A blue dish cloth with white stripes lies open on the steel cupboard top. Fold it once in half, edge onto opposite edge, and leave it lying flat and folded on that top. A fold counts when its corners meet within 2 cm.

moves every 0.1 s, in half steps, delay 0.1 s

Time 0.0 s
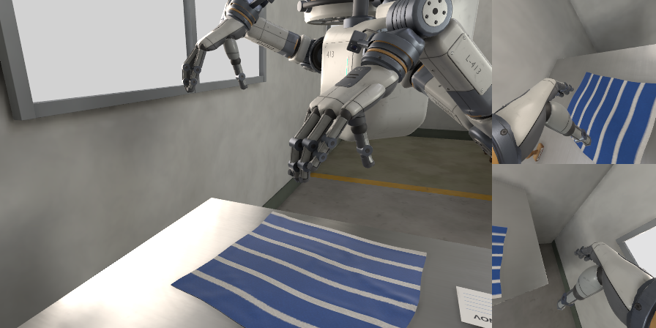C517 R487507435500600501405500469096t515488623i521606624m504606625r487607622l472604602e498466509 L534531363500600501595500531096t515512623i521394624m504394625r487393622l472396602e608524380

hold
R500506500 L500504500
R500518500e500518500 L500518500e500518500
R500534500e500536500 L500534500e500536500
R500546500e500544500 L500546500e502544501
R500554500e497546501 L500554500e503548504
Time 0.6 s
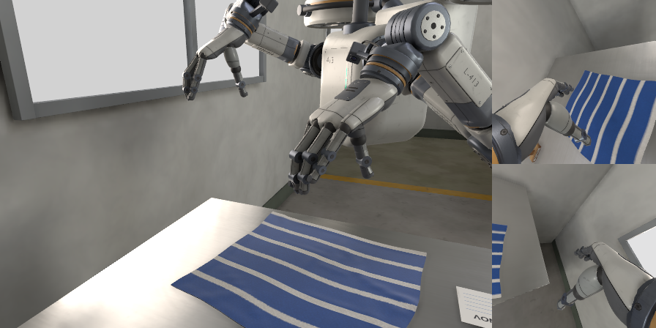C517 R487512435500600501405500469096t515488623i521606624m504606625r487607622l472604602e498470509 L534536363500600501595500531096t515512623i521394624m504394625r487393622l472396602e608528380

R500548500e500544500 L500548500e501546503
R500542500e500542500 L500542500e500542500
R500538500e500540500 L500538500e498540499
R500534500e500538500 L500534500e498538499
R500522500e503530499 L500524500e497528494
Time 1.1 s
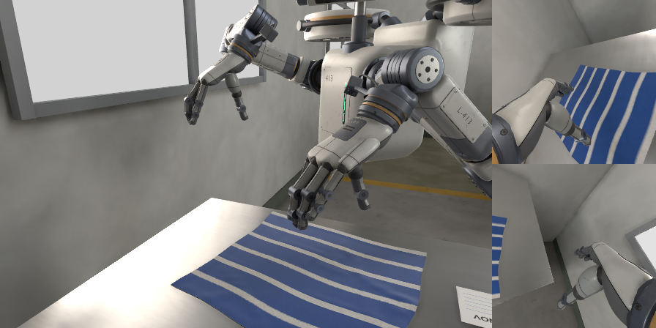C517 R487526435500600501405500469096t515488623i521606624m504606625r487607622l472604602e497484509 L534549363500600501595500531096t515512623i521394624m504394625r487393622l472396602e608542380

hold
hold
hold
hold
hold
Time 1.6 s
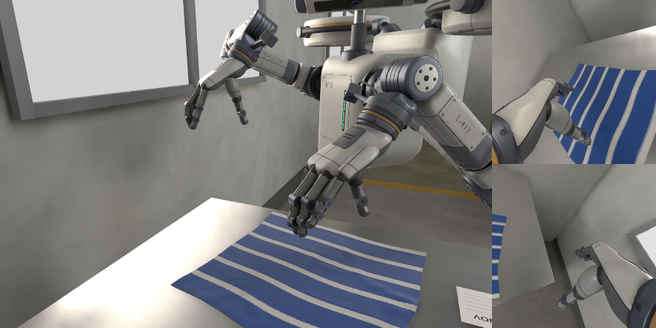C517 R487527435500600501405500469096t515488623i521606624m504606625r487607622l472604602e498486509 L534550363500600501595500531096t515512623i521394624m504394625r487393622l472396602e608544380

L490504506500508500500
L477510512500518500500
L469514515500526500500
L465516517500532500500
L465516517499534502500
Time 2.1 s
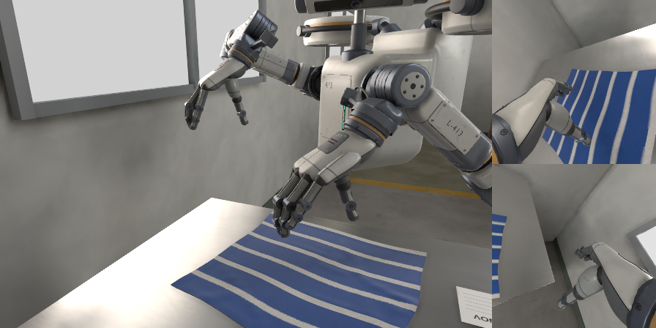C517 R487527435500600501405500469096t515488623i521606624m504606625r487607622l472604602e498486509 L529553366500600501599500517096t515512623i521394624m504394625r487393622l472396602e606542378

L465518517499536502500
L469518515500536500500
L473518512500536500500
L476520510499536502500
L479520509499536502500
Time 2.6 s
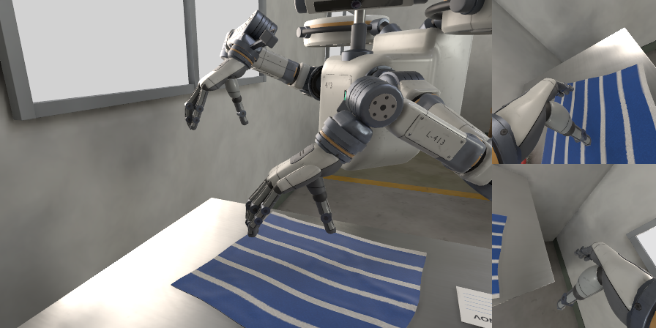C517 R487527435500600501405500469096t515488623i521606624m504606625r487607622l472604602e498486509 L520558370501600501598500482096t515512623i521394624m504394625r487393622l472396602e602538375

L483520509500536500500
L487520507500536500500
L491518504500534500500
L495514502500528500500
L497512501500522500500
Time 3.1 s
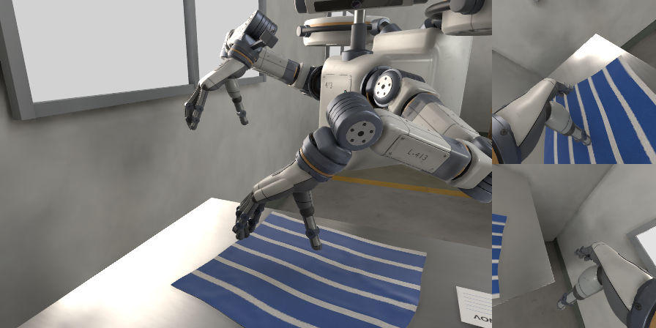C517 R487527435500600501405500469096t515488623i521606624m504606625r487607622l472604602e498486509 L516563372500600500587500451096t515512623i521394624m504394625r487393622l472396602e596536373

L499510502500516500500
hold
hold
hold
L501508498
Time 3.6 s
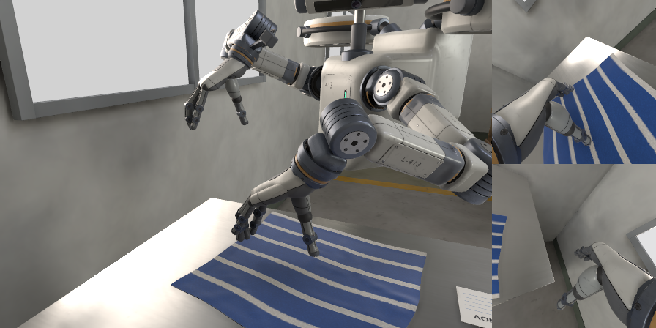C517 R488527435500600501405500469096t515488623i521606624m504606625r487607622l472604602e498486509 L516565372500600500582500442096t515512623i521394624m504394625r487393622l472396602e593537373

L499522497497500501500
L499530497
L500528500
L500520500
L500510500
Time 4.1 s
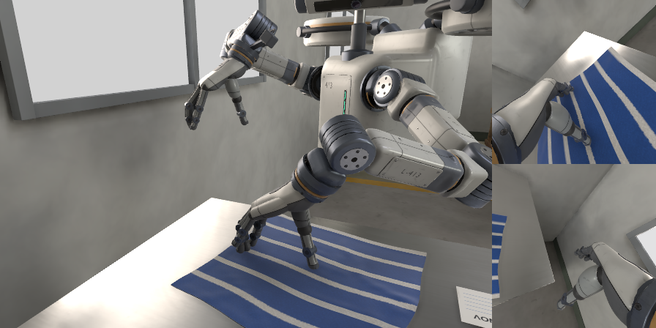C517 R487527435500600501405500469096t515488623i521606624m504606625r487607622l472604602e498486509 L516571372500600499582499442096t515512623i521394624m504394625r487393622l472396602e594540374

L500506500
L500508500
L496508503
L488506509
L474506518499498497500
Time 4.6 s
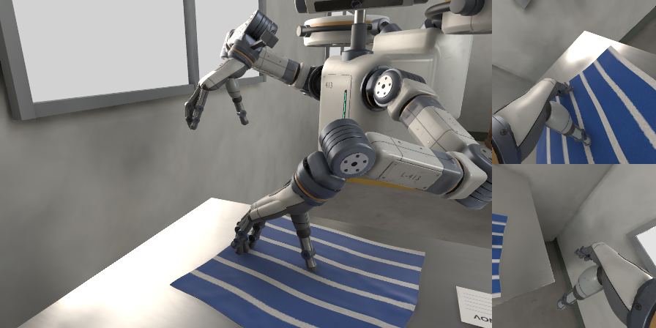C517 R488527435500600501405500469096t515488623i521606624m504606625r487607622l472604602e498486509 L515571372499600499582501443096t515512623i521394624m504394625r487393622l472396602e594540375

L462506527499494497500
L452506533499494497500
L444508538499494497500m500500501
L442508538499494497500
L447508537499494497500
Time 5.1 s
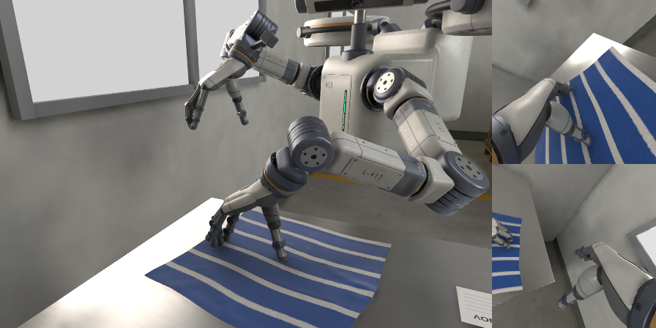C517 R488527435500600501405500469096t515488623i521606624m504606625r487607622l472604602e498486509 L503571380499600499584501446096t515512623i521394624m504393625r487393622l472396602e585543376

L455508532499494497500
L463506525
L477506517500498496500
L491508508
L499508502
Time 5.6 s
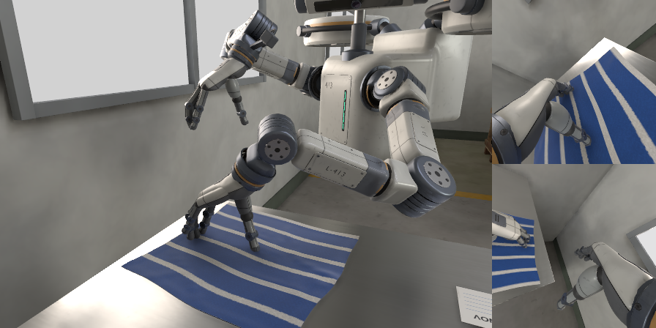C517 R488527435500600501405500469096t515488623i521606624m504606625r487607622l472604602e498486509 L493571387499600500586501449096t515512623i521394624m504393625r487393622l472396602e574545379

hold
Lm500501501
R496504491500498500500t500511501i500489501m500488500r500488500l500491504 L502500501499502497500
R494512474500494500500 L503490499499506497500
R490520460500490500500t500513501i500487500m500488500r500489500l500494503 L505478496499516497500t500489501i500511501m500512500r500512500l500509504
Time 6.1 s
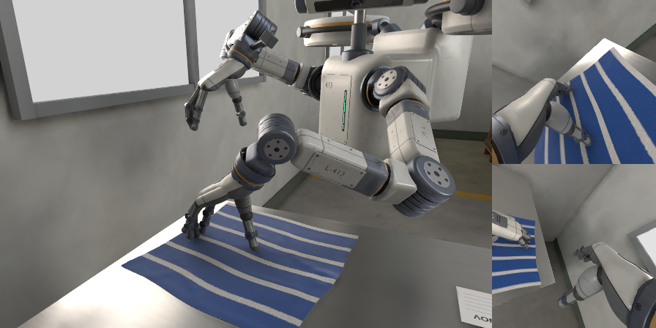C517 R487527434500600501405500468090t515494624i521598626m504599625r488599622l472599605e498486509 L493571387499600500586501448096t515512623i521394624m504394626r487393622l472396602e574545379

R489522455500488500500t500512500i500489500m500488500r500489500l501492503 L508470493499524497500m500512499
R489522455500488500500t500512500i500488500m500488500r500488500l501481503 L514470492499530497500t500486500i500513500m500510499r500511500l500506503
R490526453500486500500t500511500i500488500m500488500r500489500 L519472487501534498500t500488500i500511500m500511500r500512500l501508503
R490524453498486499500t500511500i500489500m500489500r500488500l500494500 L523476483500534500500t500487500i500512500m500512500r500512500l501519503
R491524456498486499500t500504500i500498500m500499500r500494500l500499500 L526478482500534500500t500486500i500512500m500512500r500512500
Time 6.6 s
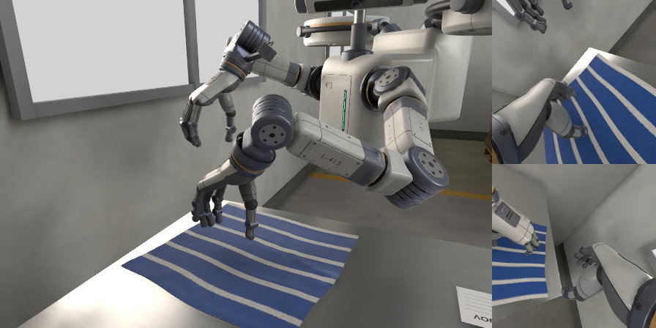C517 R484535420500600501410501456049t515514625i521577625m504579625r488580622l473578609e499491499 L497563384500600499567499426062t515492624i521415625m504413626r488414622l473413609e570540377

R490526457499486502500t501517498i500492499m500496499r500495500l500498500 L530480480501534498500t500489500i500511500m500512500r500511500l500506500
R490526460499488502500t500503500i500498500m500497500 L532484476501534498500t500492500i500504500m500502500r500506500l499500500
R492526461498488499500t501510498i500492499m500494499 L535486474501534498500t500499500i500503500m500504500r500504500l500502500e502472488
R493524464498486499500t499495500i500502500m500499500 L537488475500534500500t500494499i500505499m500503499e509468484
R491524467499486502500 L538490473500534500500t501481496i500513498m500508499e510470487
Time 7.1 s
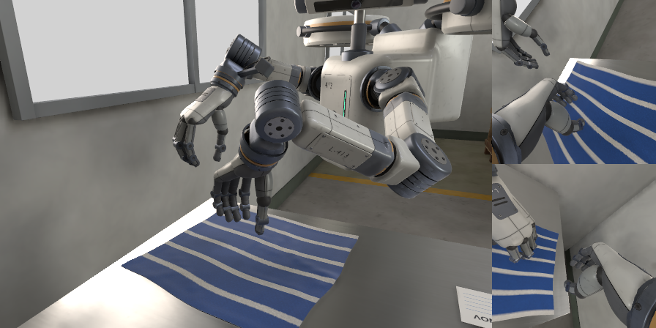C517 R482541410501600501416501446032t516525623i521571625m504574625r488575622l473577609e501496492 L505559378500600500543500410042t515481624i521425625m504423625r488424622l472422609e569535375

R493526468499486502500 L538494473499534497500t500496500i500503500m500501500e506470490
R493526471498486499500t500498501 L539496471499534497500t500507502i500495501m500500501e507474492
R494526474498488499500 L539498471500534500500t499511502i500493501e507476492
R493526475500488500500 L538500473500534500500e508472491
R495526476500486500500 L537502475498534499500e511462488
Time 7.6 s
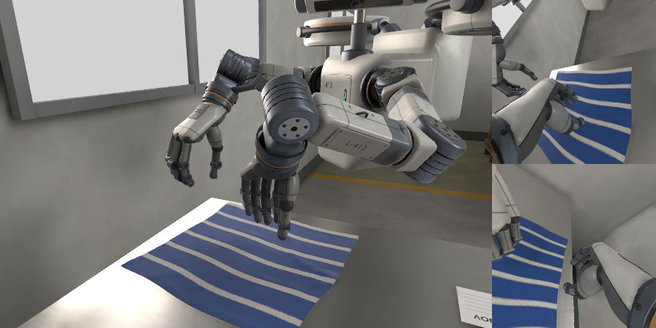C517 R480548402501600501424501435040t515519625i521575625m504575625r488575622l473577609e503501487 L516557371500600499511499401038t515479625i521426625m504426626r488425622l473423609e571527372

R495524481499486502500 L537504475501534498500t500501500e513454489
R496524482497486501500 L534506476501534498500e511454492
R495526484498486499500 L531510478500534500500e507460495
R496526486500486500500 L527512481500536500500e499466497
R497524489500488500500 L526514482501534498500e497470498
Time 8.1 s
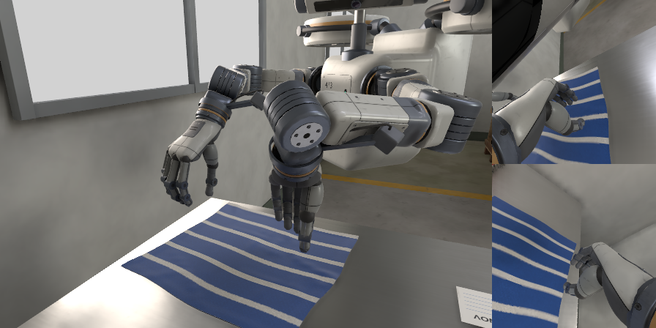C517 R479555397501600501433501426040t515520625i521575625m504575625r488575622l473577609e505507483 L525559364500600499478499402039t515481625i521426625m504426626r488425622l473423609e574516370

R498526492500488500500 L521514487499534497500
R499524493500488500500 L516514488498532499500
R500520496500488500500 L511514492500528500500
R499516497498490499500 L507512495501524498500
R498514499498492499500 L504510497499518497500
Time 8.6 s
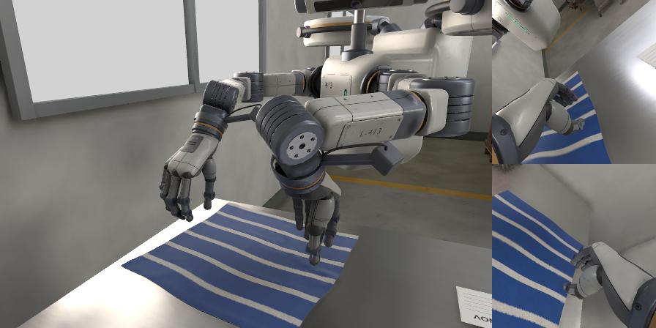C517 R479562395501600501442501418040t515520625i521575625m504575625r488575622l473577609e506511481 L530562361500600499451499413039t515481625i521426625m504426626r488425622l473423609e573511370

R498510499 L500506500498512499500
hold
hold
hold
R501508503 L500510500502500501500
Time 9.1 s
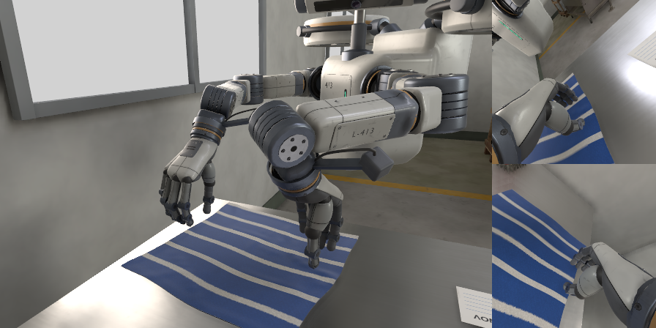C517 R479563395501600500444501417040t515520625i521575625m504575625r488575622l473577609e506513481 L530563361501600498445499417039t515481625i521426625m504426626r488425622l473423609e571510370

R502524505501502503500 L497526496501502503500
R501536507501504503500 L497534496501504503500
R500536504 L498534499
R499528502 L498526499
R500518500 L498516499
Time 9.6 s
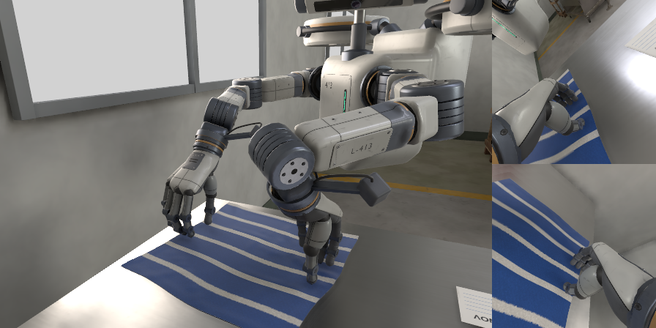C517 R479570396500600501443500418040t515520625i521575625m504575625r488575622l473577609e505515483 L530571360500600499443499418039t515481625i521426625m504426626r488425622l473423609e570512370

R500510500 L500510500m500499500
R498510499
R498512499
hold
R500510500t501500500 Li500498501
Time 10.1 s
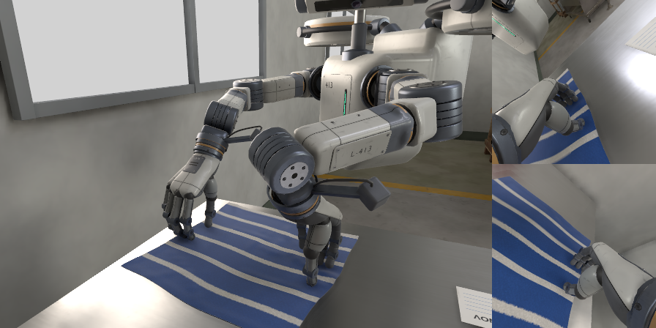C517 R479571396500600501443500418040t515519625i521575625m504575625r488575622l473577609e505516482 L530571361500600500443500418039t515481625i521427625m504427625r488425622l473423609e570513370

Rm500500501 Lm500498501
Rt501499500
hold
hold
L499508497i500497501
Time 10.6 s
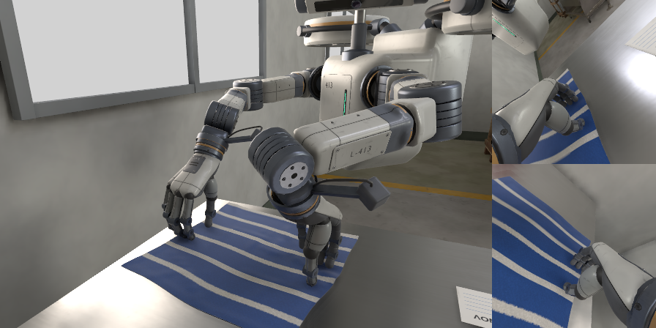C517 R479571396500600500443500418040t515519624i521575625m504574625r488575622l473577609e505516482 L530571361500600500443500418039t515481625i521427625m504426625r488425622l473423609e570513370

L499508497500500500500m500498500
Rt501505500i500496500m500495500r500495500l500495500 Lt500494500i500505500m500505500r500505500l500505500
L498508499i500506500
Ri500496500m500495500r500494500l500495500 Lt500495500i500506500m500505500r500505500l500505500
Rt500504500i500496500m500495500r500494500l500495500 Lt500495500i500506500m500505500r500505500l500505500
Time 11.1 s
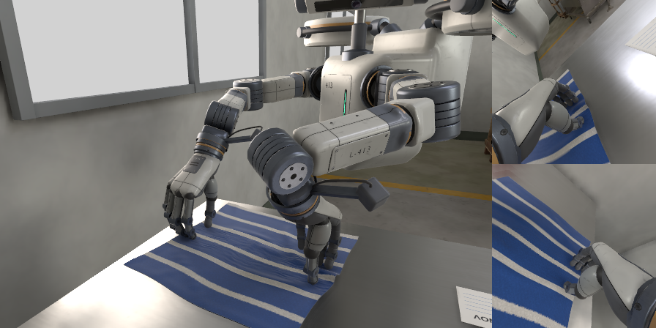C517 R479571396500600501443500418034t515522624i521571625m504570625r488570622l473572609e505516482 L530571361500600500443500418030t515476625i521431626m504430625r488429622l473428609e569513371

Rt500504500i500496500r500494500l500495500 Lt500495500i500506500m500505500r500505500l500505500
Rt500504500i500496500m500496500r500494500l500495500 Lt500495500i500506500m500505500r500505500l500505500
Rt500505500i500496500m500496500r500494500l500495500 Lt500495500i500506500m500505500r500505500l500505500
Rt500505500i500496500m500496500r500494500l500495500 Lt500495500i500506500m500505500r500505500l500505500
Rt500505500i500496500m500496500r500494500l500495500 L499510497t500495500i500505500m500505500r500505500l500505500
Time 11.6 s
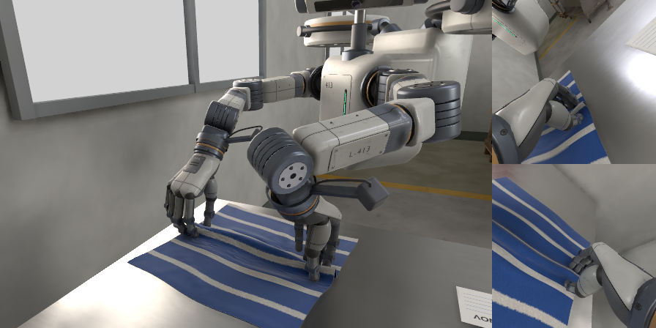C517 R479571396500600501443501418023t514526624i521564625m504562625r488560622l472563609e505516482 L530571361500600500443500418013t515468625i521441625m504439625r488438622l472437609e569513371

Rt501505500i500496500m500496500r500494500l500495500 Lt500495500i500505500m500505500r500505500l500505500
Rt501506500i500496500m500496500r500494500l500495500 L500508496t500495500i500505500m500505500r500506500l500505500
Rt501506500i500496500m500496500r500494500l500495500 Lt500494500i500505500m500505500r500506500l500505500
Rt500506500i500496500m500496500r500494499l500495500 Lt500494500i500505500m500505500r500506500l500505500
Rt500506500i500496500m500496500r500495499l500495500 Lt501494499i500505499m500505500r500506500l500505500
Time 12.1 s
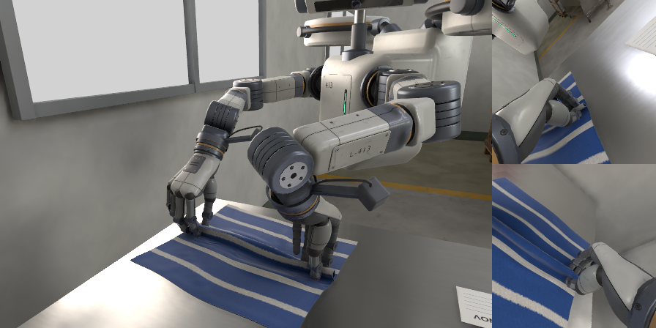C517 R479571396500600501443501418011t515532625i521559625m504557625r487551622l472556609e505516482 L530571360500600500443500418001t514463625i521448626m504446625r488446622l472444609e570513371

Rt500506500i500496500m500496500l500494500 Lt501492499i500505499m500505500r500506500l501506500
Rt500506500i500496500m500496500 Lt501496499m500506500
Rt500506500i500496500m500495500l501497500 Lt501486495i499508497m500503498
Rt500506500i500495500m500495500 L501510498t503475490i498514494m501505496
R496510500t501505500i500495500m500495500 Lt504466484i498518492m501507495l500501500
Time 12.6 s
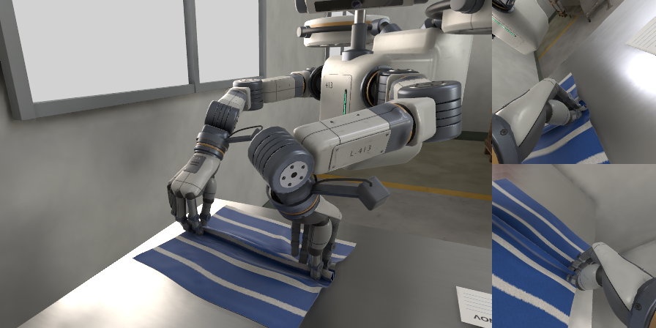C517 R479571396500600500443500418000t514538626i521553626m504551626r487547621l472549609e505516482 L530571360499600500443499418000t514462625i521450625m504451625r488453622l473451609e570513370

Rt501503499i500493499
R497510501t501516495i499492497m500496498 L500508500
Rt503527490i498488495m501493496
Rt504535485i498484493m501491495
L501508498
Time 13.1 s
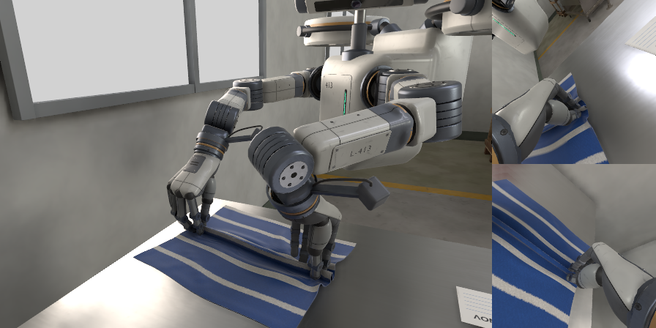C517 R479571396500600500443500418000t515540626i520551626m504549626r487547621l473549609e505516482 L530571361499600499443499418000t514462625i520450626m504451625r487453622l473451609e570513370

Rt504533485i499483492
R497510501 Lt505467485
hold
L501510498
hold
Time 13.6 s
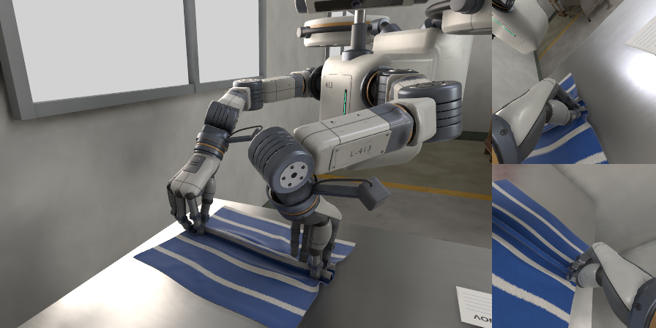C517 R479571396500600500443500418000t515540625i522551626m503549626r487547621l473549609e505516482 L530571360499600500443499418000t514461625i520450626m504451625r487452622l473451609e570513370

hold
R497512501
L501508498
R497504501 L501502498
R497496501 L501494498
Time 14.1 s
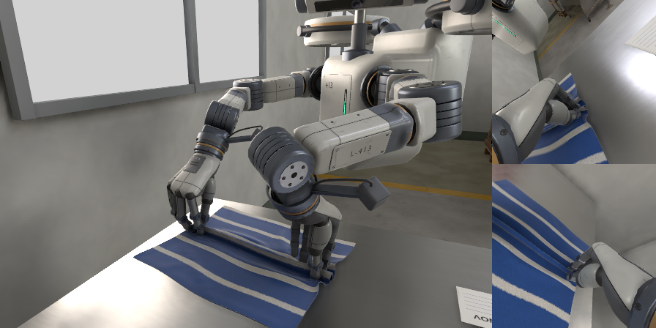C517 R479571396500600500443500418000t516540625i522551626m503549626r487547621l473549609e505516482 L530571360499600500443499418000t514461625i520449626m504451625r487452622l473451609e570513370

R497486501 L501484498
R499474502 L502476501
R499478502 L502478501
hold
R500498500
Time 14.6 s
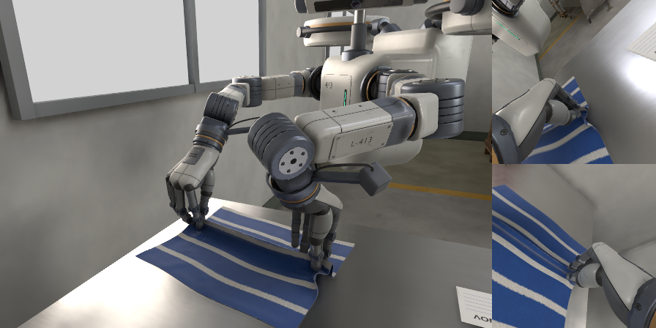C517 R479567396500600501443501418000t516541625i522552626m503549626r487547621l473549609e505514483 L530566360500600500443500418000t514461625i520449626m504451625r487452622l473451609e570512370

hold
hold
R494486494494500503500 L495486493495500504500
R487468486488500509500 L490468485489500508500
R484454480481500513500 L485454478485500510500
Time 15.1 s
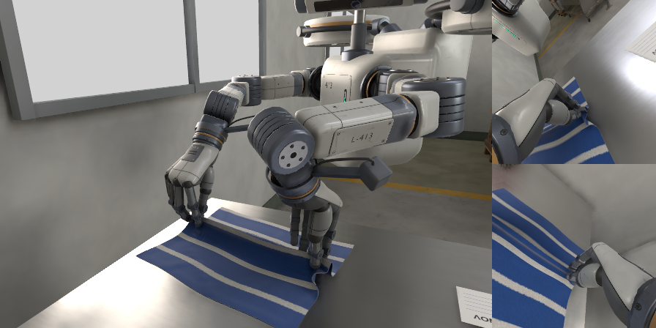C517 R478565395498600497443497418000t516541625i522552626m503549626r487547621l473549609e505513483 L529564359498600497443497418000t514461625i520449626m504451625r487452622l473451609e570511370

R482446474478500515500 L483446472482498511500
R480440470474500518500 L480440470481498513500
R478436469473500519500 L479436468478500515500
R475436470471500518500 L479436468478500515500
R476436468472500517500 L479436468478500515500
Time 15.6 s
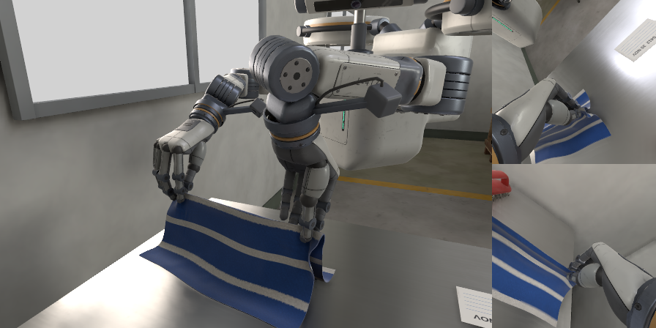C517 R471547385481594472446467422000t516541625i523552626m503549626r487547621l473549609e503508485 L522546350484596477446473421000t514461625i520449626m504451625r487452622l473451609e571502371

R478438469474500518500 L479438468479500513500
R478438469473500519500 L479438468479500513500
R479444472474500518500 L482444471480498514500
R481452476478500515500 L484450475483498514500e496472507
R486462480482500511500 L487462479486500508500
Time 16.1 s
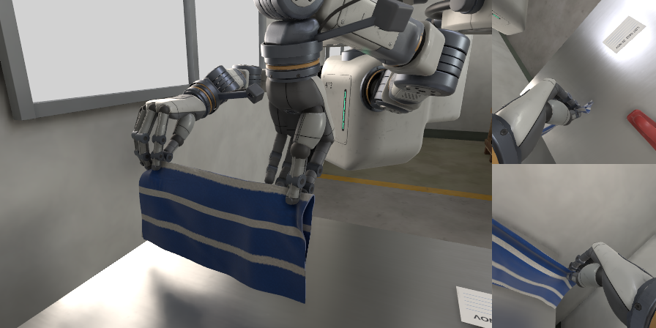C517 R465530376467581452454442433000t516541625i523552626m503549626r487547621l473549609e505507483 L517530341473588460451452427000t514461625i520450626m504451625r487452622l473451609e569495373

R487472486489500508500 L490472485490500506500
R492486493493500505500 L495486493
L499496497
hold
hold
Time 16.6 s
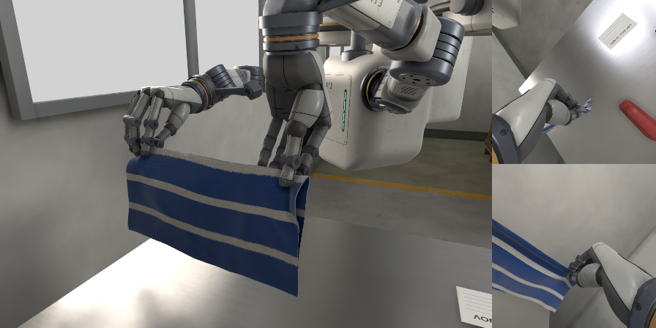C517 R464526374464577447456436437000t516541625i523552626m503549626r487547621l473549609e506507482 L515526339471585457452448430000t514461625i520450626m504451625r487452622l473451609e567493374

hold
hold
hold
hold
hold
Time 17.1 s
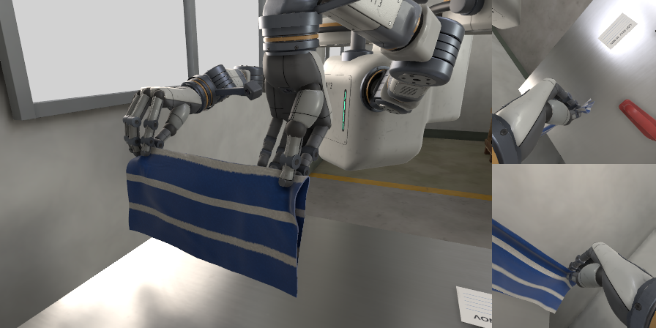C517 R464527374464577447456436437000t516541625i523552626m503549626r487547621l473549609e506507482 L515526339471585457452448430000t514461625i520450626m504451625r487452622l473451609e567493374

hold
hold
hold
hold
hold
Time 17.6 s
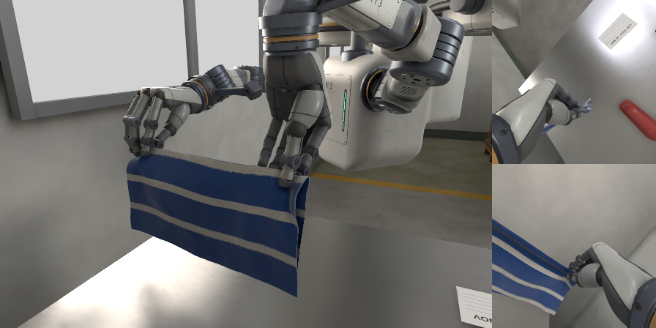C517 R464527374464577447456436437000t516541625i523552626m503549626r487547621l473549609e506507482 L515526339471585457452448430000t514461625i520450626m504451625r487452622l473451609e567493374

hold
hold
hold
hold
hold
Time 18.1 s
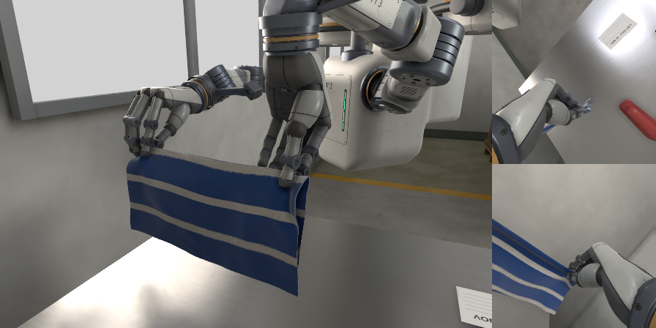C517 R464527374464577447456436437000t516541625i523552626m503549626r487547621l473549609e506507482 L515526339471585457452448430000t513461625i520450626m504451625r487452622l473451609e567493374

R499502502 L502502501
R506514510504500497500 L508514509
R512528520506500497500 L514528520503500499500
R519538531507500495500 L520538530505500496500
R526544540510500494500 L527544538507500495500
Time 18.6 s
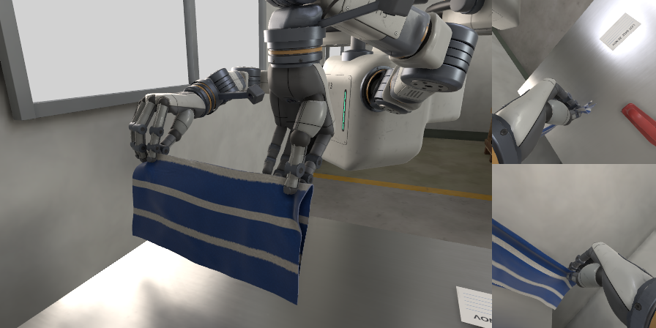C517 R467532378466580450455439434000t516541625i523552626m503549626r487547621l473549609e502509486 L518531343472586458451450429000t514461625i520450626m504451625r487452622l473451609e573496372

R532544550511500492500 L534544546507500495500
R536538555512500491500 L539540554507500495500
R540534559512500491500 L540534559507500495500
R541530562514500492500 L542530560509500496500
R538532558514500492500e483508543 L541532558509500496500
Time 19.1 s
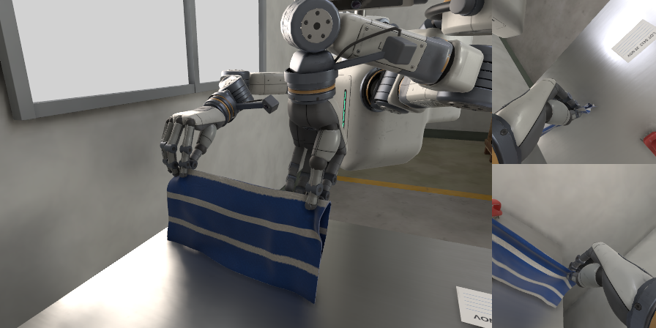C517 R477542393472587459451450429000t516541625i523552626m503549626r487547621l473549609e496510499 L528542358476590464449456426000t514461625i520450626m504451625r487452622l473451609e586503369

R539538557512500491500e486508541 L539538557510500494500
R536546555512500491500e488510537 L537546553508500493500
R533550551514500492500e492514530 L534552549508500493500e518514501
R530554544514500492500 L532554545510500494500
R530558544514500492500 L532558545509500496500
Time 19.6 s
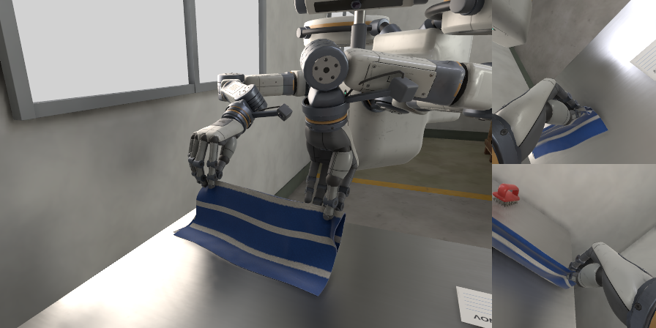C517 R486552406478592467448461424000t516541625i523552626m503549626r487547621l473549609e493513507 L537552370480593470447464423000t514461625i520450626m504451625r487452622l473451609e594507369

R530558544512500491500 L533558544507500495500
R530552544511500492500 L533554544507500495500
R530544544511500492500 L532546545507500495500
R527534542510500494500 L529534542507500495500
R523522536507500495500 L524522534506500497500
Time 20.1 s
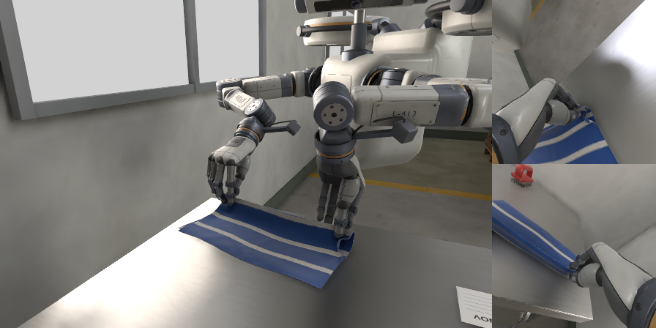C517 R494566418484596477446472421000t516542625i523552626m503549626r487547621l473549609e492517513 L545566383484596476446471421000t514461625i520450626m504451625r487452622l473451609e601511369

R518514526506500497500 L519514527505500498500
R510506515 L512508516504500497500
hold
R499500502501500498500
hold
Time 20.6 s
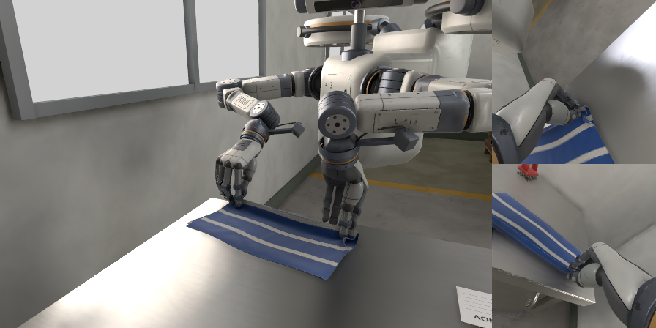C517 R497569423487597481445476420000t516542625i523552626m503550626r487547621l473549609e492518516 L548569387485597478445474420000t514461625i520450626m504451625r487452622l473451609e603512370

hold
Ri497482493m502491495 Li499518492
Rt501519491i498491496m501498497r499506501l498506501 Lt504478491i500509496m500500498r499494500l498494501
Rt500497498i500507499m500512500r499518502l498517501 Lt502500497i501492500m500488500r500487500l497484501
Rt500482500i501517500m500516500r500521501l500520500 L502500501t501516499i500481499m500479501r499479500l499479500
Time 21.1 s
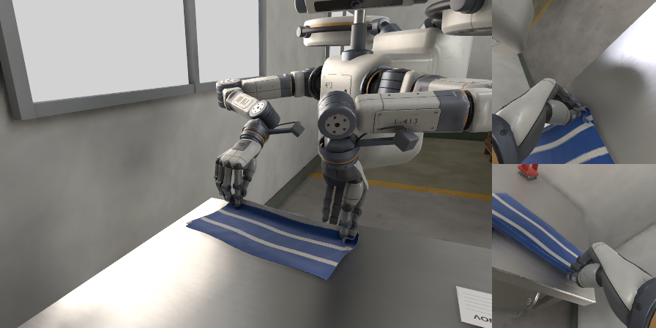C517 R497569423487597481445477420000t515542625i521554626m504551626r487551622l471553610e492518516 L548569387485597479445474420000t514460625i521448626m504449625r487449622l471448610e603512370

Rt500478500i500518499m500520500r501513499 Lt501520500i500480499m500484500r501485500
Rm500512499r501509499l501507499 Lm500488500r501491499l501492499
Rt500494499l501506499 Lt500506500i500495500m500495500r501495499l502494499
Rt500499500i500501500r500504500 Lr500496500
R501498498t500496500i500504500m500505500r500506500l500507500 L500496500t500504500i500496500m500495500r500493500l501493500
